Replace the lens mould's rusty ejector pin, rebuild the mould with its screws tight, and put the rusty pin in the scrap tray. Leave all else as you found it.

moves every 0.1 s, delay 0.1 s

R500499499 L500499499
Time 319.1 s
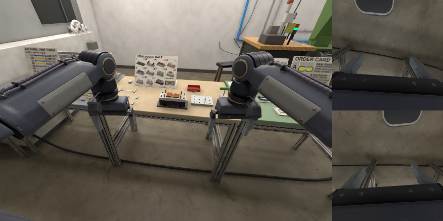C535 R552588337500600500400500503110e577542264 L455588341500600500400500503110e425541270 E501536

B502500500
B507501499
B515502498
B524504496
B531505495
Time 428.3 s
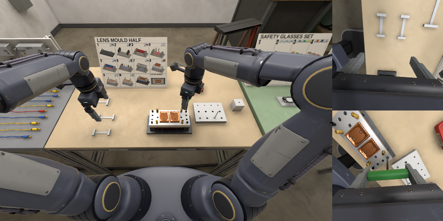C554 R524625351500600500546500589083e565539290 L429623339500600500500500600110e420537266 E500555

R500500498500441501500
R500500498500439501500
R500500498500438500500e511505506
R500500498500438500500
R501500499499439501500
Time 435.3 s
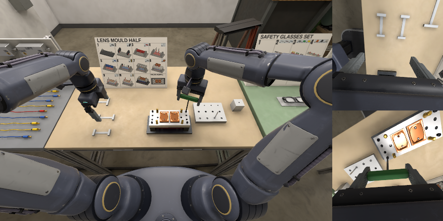C554 R524625351500600500403500524083e572543293 L429623339500600500500500600110e420537266 E500555

R500500499500439500500
R500500499500439499500
R500500499500439500500e510508508
R501500499500439500500
R501499499500439500500
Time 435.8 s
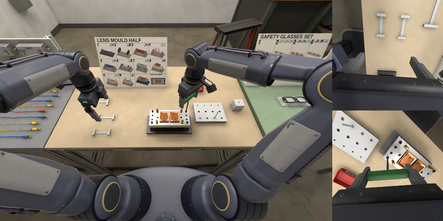C554 R525625351500600500443500418083e578547297 L429623339500600500500500600110e420537266 E500555

R500499499500438500500
R500499500500438500500e511511510
R500499499500439500500
R500500499500439500500
R500500499500439500500
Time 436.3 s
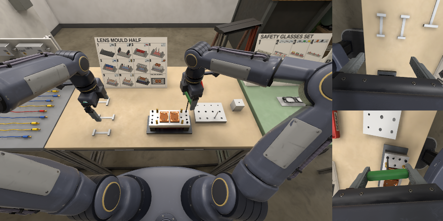C554 R524624351500600500537500407083e582551300 L429623339500600500500500600110e420537266 E500555

R500500499500438500500e511514511
R500500499500439501500
R500500499500444501500
R500500499500463500500
R500500499500486500500
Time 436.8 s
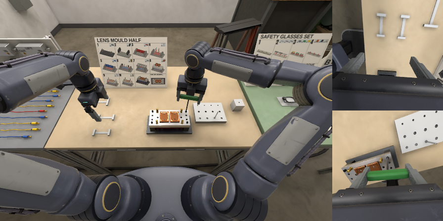C554 R524624351500600500600500496083e587558305 L429623339500600500500500600110e420537266 E500555

hold
hold
R500496499
R500493499500504500500
R500493499500524500500
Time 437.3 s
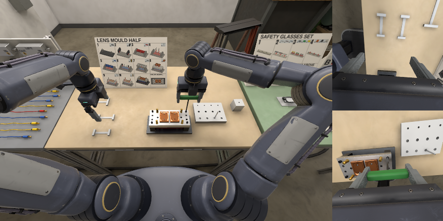C554 R524624351500600500600500500083e587557305 L429623339500600500500500600110e420537266 E500555

R500497499501546500500e493490493
R501499499501559500500
R501500499500560500500
R501499499500561500500
R500499499500561500500
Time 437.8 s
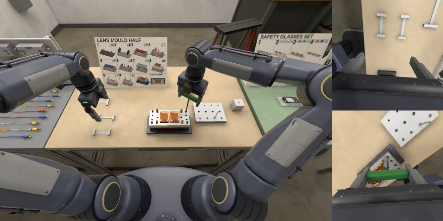C554 R524623351500600500565500424083e583551300 L429623339500600500500500600110e420537266 E500555

R500499498500561500500
R500499498500561500500e492493494
R501499498500561500500
R501499499500561500500
R500499499500560500500
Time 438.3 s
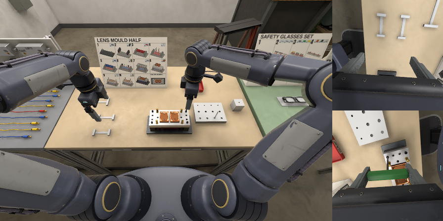C554 R525623351500600500462500407083e578546296 L429623339500600500500500600110e420537266 E500555

R500499499500561500500
R500499499500561500500
R500499498500561500500
R500499499500561500500
R500499499501561500500e494496496
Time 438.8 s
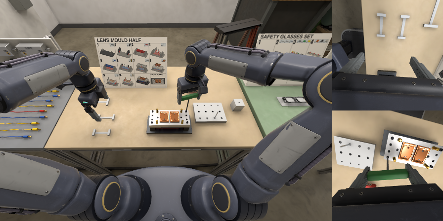C554 R524623351500600500400500490083e573543293 L429623339500600500500500600110e420537266 E500555

R500499499501561500500
R500500499500562500500
R500500499500561500500
R500499499500560500500
R500499499501561500500
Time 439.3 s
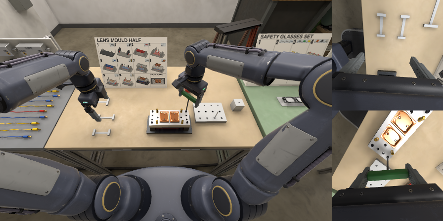C554 R524623351500600500446500584083e569541291 L429623339500600500500500600110e420537266 E500555

R500499499501562500500
R500499499500560500500
R500499499500556501500
R500500499500538500500e498499500
R501501499
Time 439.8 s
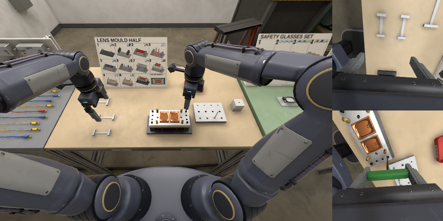C554 R524623351500600500538500592083e565539289 L429623339500600500500500600110e420537266 E500555

R501502499500503500500
R500503499
R500503499
R500502499500496500500
R500501499500476500500
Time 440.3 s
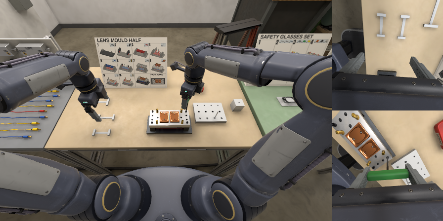C554 R524624351500600500551500586083e565539289 L429623339500600500500500600110e420537266 E500555

R500500498500453500500
R501499498500442501500
R501499499500440501500
R501499499500439500500
R500499499500440500500
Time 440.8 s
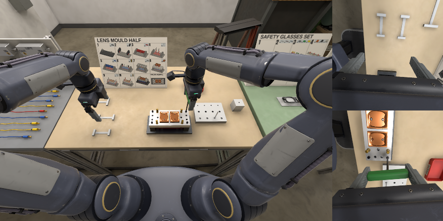C554 R524624351500600500467500594083e569541291 L429623339500600500500500600110e420537266 E500555

R501499499500439500500
R501499499500439500500e510507507
R501499499500439500500
R501499499500440500500
R500499499500439499500
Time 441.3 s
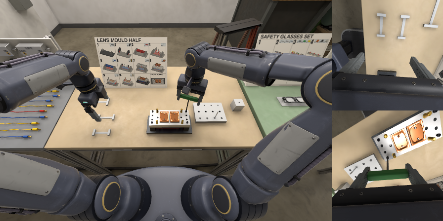C554 R524624351500600500403500524083e573543293 L429623339500600500500500600110e420537266 E500555

R500499499500439499500
R501499499500439500500
R501499499500440500500e511508507
R501499499500439500500
R500499499500439500500
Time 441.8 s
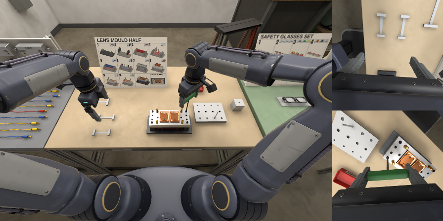C554 R525624351500600500434500425083e577546296 L429623339500600500500500600110e420537266 E500555

R500499499500439500500
R500499499500440500500
R500499499500440500500e511511510
R500500499500439500500
R500500499500439501500
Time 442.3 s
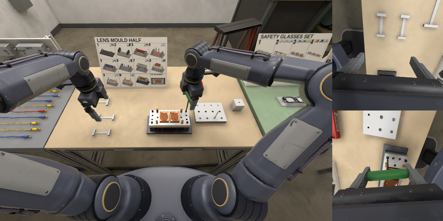C554 R524624351500600500546500411083e583552301 L429623339500600500500500600110e420537266 E500555

R500500499500439501500
R500500499500438500500e511516512
R500500499500443500500
R500500499500462500500
hold
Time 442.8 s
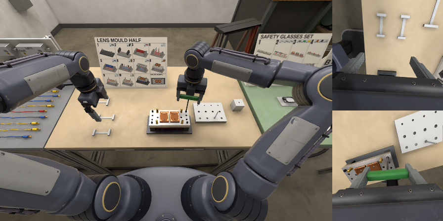C554 R524624351500600500599500489083e587557305 L429623339500600500500500600110e420537266 E500555

R500500499500498500500
hold
hold
R500496499
R500494499500504500500
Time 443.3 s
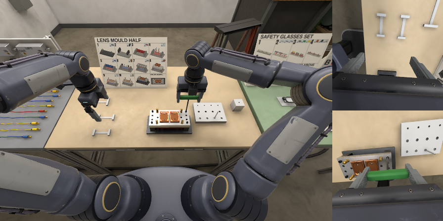C554 R524624351500600500600500501083e588558306 L429623339500600500500500600110e420537266 E500555

R500494499500524500500
R500497499500546500500
R501498499501558500500
R501499499501560500500
R501499499500560500500e492490492
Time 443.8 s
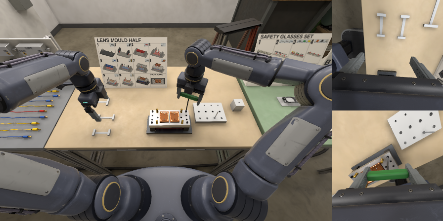C554 R524623351500600500586500449083e585554302 L429623339500600500500500600110e420537266 E500555

R500499499500560500500
R500499499500562500500
R500499498500561500500
R501499498500562500500
R501499499500561500500
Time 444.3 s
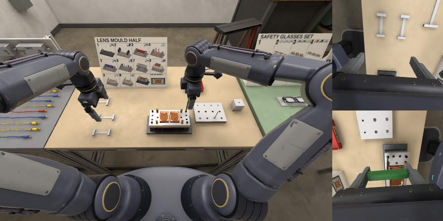C554 R525623351500600500484500401083e578547297 L429623339500600500500500600110e420537266 E500555

R500499499500561500500e493494495
R500499498500560500500
R501500498500561500500
R500499499500562500500
R500499499500561500500
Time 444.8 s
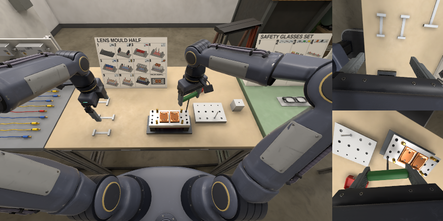C554 R525623351500600500405500470083e574544293 L429623339500600500500500600110e420537266 E500555

R500499499501560500500
R500499499501560500500
R499499499500562500500e494497497
R500500499500561500500
R500500499500561500500
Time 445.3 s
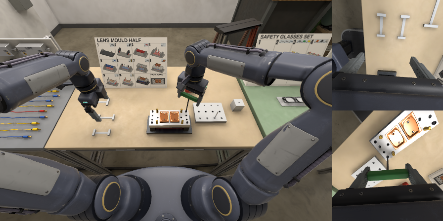C554 R524623351500600500429500571083e570541291 L429623339500600500500500600110e420537266 E500555

R500499499500561500500
R500499499501562500500
R501499499501561500500
R500499499501558500500
R500500499500537500500
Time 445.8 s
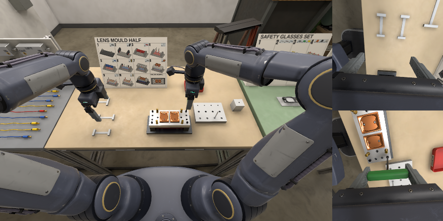C554 R524623351500600500520500598083e566539289 L429623339500600500500500600110e420537266 E500555

R500501499500516500500
R501502499
R501503499
R501503499
R500502499500496500500
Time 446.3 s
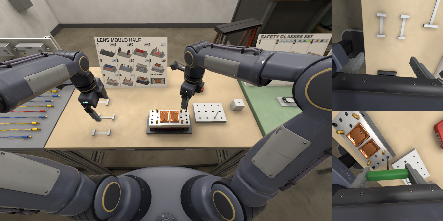C554 R524624351500600500551500586083e565539289 L429623339500600500500500600110e420537266 E500555

R500500499500476500500
R500500499500453500500e509504505
R501500498500441501500
R501500498500440501500
R501500499500439500500
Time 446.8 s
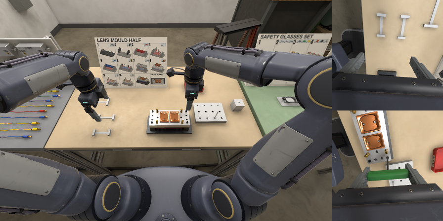C554 R524624351500600501488499599083e568540290 L429623339500600500500500600110e420537266 E500555

R500499499499438499500
R501499499499438500500
R501499498500439500500
R501499498500440500500e511506506
R501499499500439499500
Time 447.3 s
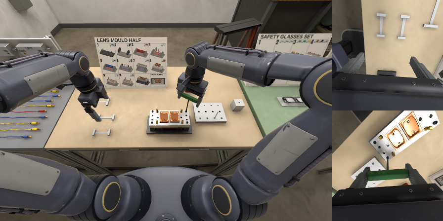C554 R524624351500600500411500545083e571542292 L429623339500600500500500600110e420537266 E500555

R501500499499440500500
R501500499500440500500
R501500499500439500500
R501499499500438500500
R501499499500438500500e510509509
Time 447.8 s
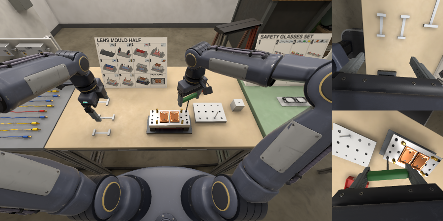C554 R525624351500600500426500432083e577546296 L429623339500600500500500600110e420537266 E500555

R500499499500439499500
R500499499500439499500
R500499499500439500500
R501499499500440500500e511512509
R500499499500440500500
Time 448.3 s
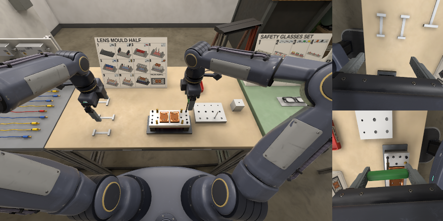C554 R525624351500600500516500401083e581549299 L429623339500600500500500600110e420537266 E500555

R500500499500439500500
R500500499500438500500
R500500499500439500500
R500500499500443500500e510516513
R500500499500464500500
